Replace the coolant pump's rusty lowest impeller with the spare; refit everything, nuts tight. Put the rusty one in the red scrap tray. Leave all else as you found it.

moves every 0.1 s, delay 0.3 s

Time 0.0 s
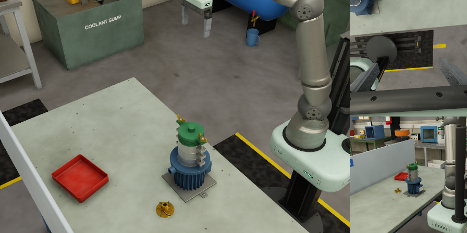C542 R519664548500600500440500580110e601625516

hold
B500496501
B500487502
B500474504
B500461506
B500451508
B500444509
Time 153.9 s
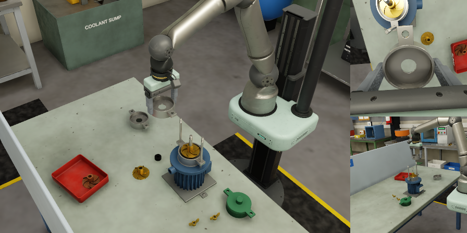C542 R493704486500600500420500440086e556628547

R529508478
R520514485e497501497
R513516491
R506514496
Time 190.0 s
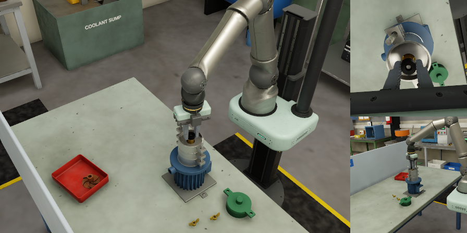C542 R515722470500600500598500521026e568627534

R500500499500496500500
R500500500500475500500
R500500500500453500500
R500500500500443500500
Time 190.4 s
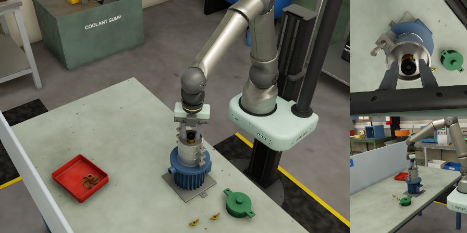C542 R515722470500600500600500492036e568627533

R500500500500441500500
R500500500500441500500
R500500500500441500500
R500500500500441500500
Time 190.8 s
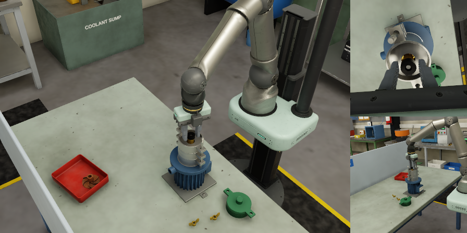C542 R515722469500600500582500557036e567627534

R500500500500442500500
R500500500500442500500
R499500500500441500500e492501505
R500500500500441500500
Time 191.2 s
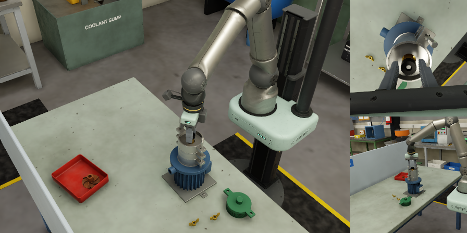C542 R515722470500600500507500600036e565627536

R500500500500441500500
R500500500501441500500
R500500500501441500500
R500500500500441500500
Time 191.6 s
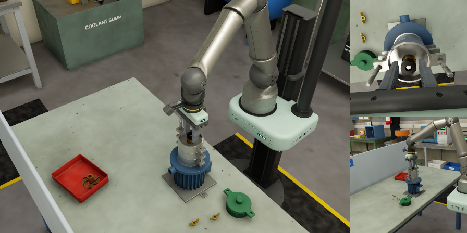C542 R515722470500600500435500576036e563627537

R500500500500441500500
R500500500500442500500
R500500500500441500500
R500500501500441500500e490502508
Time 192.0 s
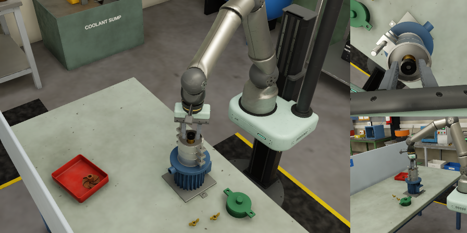C542 R515722469500600500401500485036e560627539

R500501500500441500500
R500500500500441500500
R500500500500441500500
R500500500500442500500
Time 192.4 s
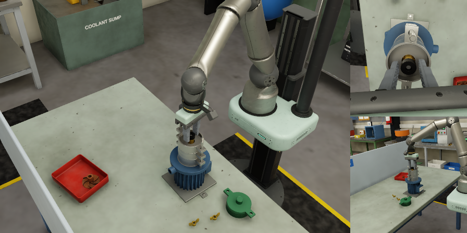C542 R515722470500600500440500420036e558628541

R500500500500446500464
R500500500500466500500
R500501500500488500500
R500501500500498500500
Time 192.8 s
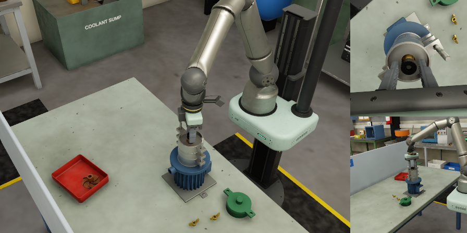C542 R515722470500600500525500403036e553629544

R500501500500504500500
R500501500500525500500
R500501500500548500500
R500501500500558500500
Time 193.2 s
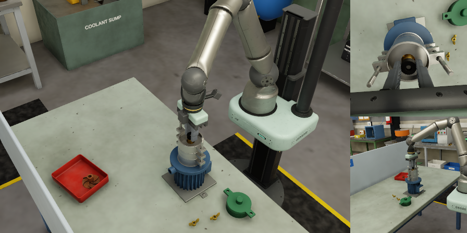C542 R515722470500600500553500415026e552630545

R500501500500559500500
R500501500500559500500
R500501500500559500500
R500501500500559500500
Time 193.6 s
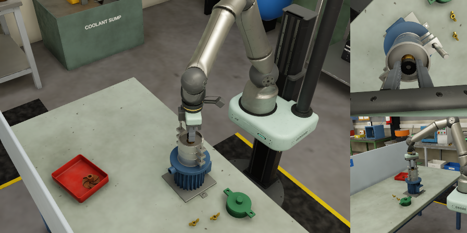C542 R515722470500600500497500400026e555629543

R500501500500559500500
R500501500500559500500
R500500500500559500500
R500500500500559500500
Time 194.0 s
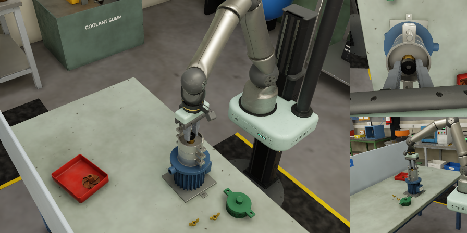C542 R515722470500600500420500440026e559628540

R500500500500559500500
R500500500500559500500
R500500500500559500500e502500498
R500500500500559500500
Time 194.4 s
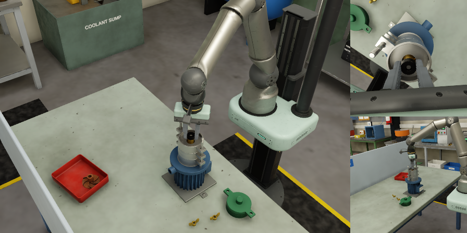C542 R515722470500600500406500535026e563627537

R500500500500559500500
R500500500500558500500
R500500500500559500500
R500500500500559500500
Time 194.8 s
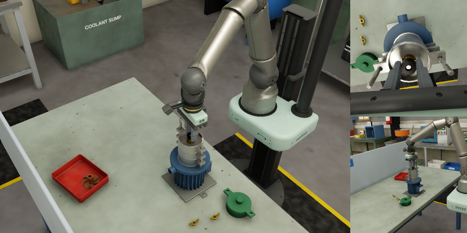C542 R515722470500600500459500591026e564627537

R500500500500559500500
R500500500500559500500
R500500500500559500500
R500500500500559500500
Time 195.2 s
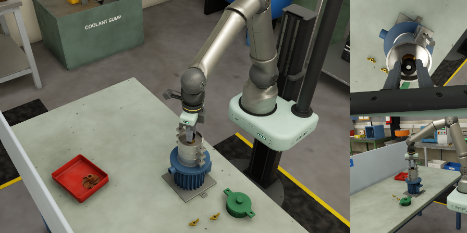C542 R515722470500600500545500590026e566627535

R500500500500555500500
R500500500500534500500
R500500500500512500500
hold
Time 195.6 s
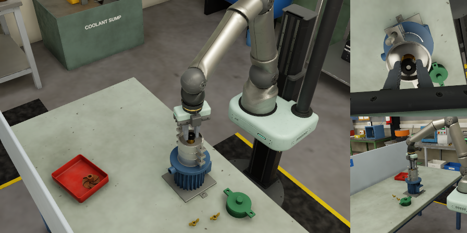C542 R515722470500600500599500511026e568627533

hold
R500500500500500500510
hold
R500500500500496500500
